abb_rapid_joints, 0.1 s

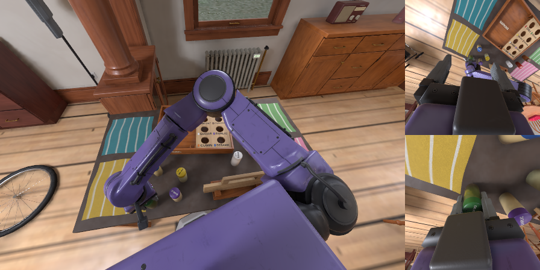R joints 109 -10 65 104 -56 -69 110, 285 121 58, -1 0 -100, 26 -97 0, 40. L joints 144 -3 25 27 59 -162 88, 535 149 541, 0 0 -100, 0 -100 0, 94. Torso joints 735. Base. Head -25 55. Camera 115 -30 640, 52 -24 -82, -42 -91 0
T_ROB_R: MoveAbsJ [109.4,-10.4,65.3,103.7,-56.5,-69.2,109.8], vmax, fine, tool0;
T_ROB_R: g_MoveTo 39.7;
T_ROB_L: MoveAbsJ [144.2,-3.0,24.7,27.4,59.0,-162.1,88.1], vmax, fine, tool0;
T_ROB_L: g_MoveTo 94.0;
Set_torso [735.1];
Set_base [0.0,0.0,0.0];
Set_head [-25.1,55.0];

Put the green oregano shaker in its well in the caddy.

T_ROB_R: MoveAbsJ [109.4,-10.5,65.2,103.7,-56.5,-69.2,109.8], vmax, fine, tool0;
T_ROB_R: g_MoveTo 37.0;
T_ROB_L: MoveAbsJ [144.1,-3.0,24.7,27.3,59.1,-162.3,88.2], vmax, fine, tool0;
Set_base [0.1,0.0,0.0];
Set_head [-25.0,54.9];
